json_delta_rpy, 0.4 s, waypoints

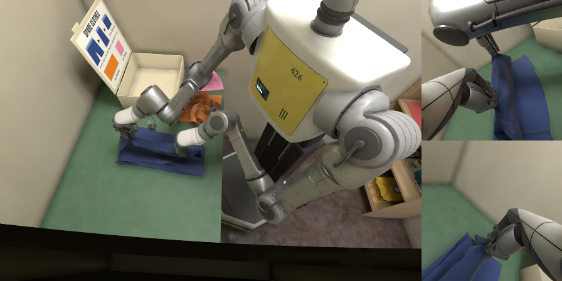R 559 -261 932, 15 -6 -99, 93 -34 16, 0, tips 16 37 135, 24 52 135, 5 54 136, -11 52 131. L 377 -122 904, 15 -5 -99, -94 29 -16, 0, tips 18 -50 134, 26 -59 136, 7 -49 134, -11 -52 132. Base. Camera 480 268 1654, -25 -43 -87, -89 45 3

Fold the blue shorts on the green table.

{"right": {"position": {"x": 15.1, "y": 24.4, "z": 25.0}, "rotation": {"roll": -0.4, "pitch": -2.2, "yaw": 2.2}, "thumb": {"thumb_x": 3.9, "thumb_y": 34.3, "thumb_z": -15.2}, "index": {"index_x": -4.6, "index_y": -18.8, "index_z": -9.3}, "middle": {"middle_x": 0.3, "middle_y": -10.2, "middle_z": -5.5}, "ring": {"ring_x": 0.0, "ring_y": -0.1, "ring_z": 0.0}}, "left": {"position": {"x": 9.9, "y": 16.6, "z": 16.4}, "rotation": {"roll": -0.2, "pitch": -2.3, "yaw": 0.4}, "thumb": {"thumb_x": 3.6, "thumb_y": -28.7, "thumb_z": -15.3}, "index": {"index_x": -5.2, "index_y": 17.6, "index_z": -8.0}, "middle": {"middle_x": -1.7, "middle_y": 6.8, "middle_z": -3.8}, "ring": {"ring_x": 0.0, "ring_y": -0.8, "ring_z": 0.0}}}
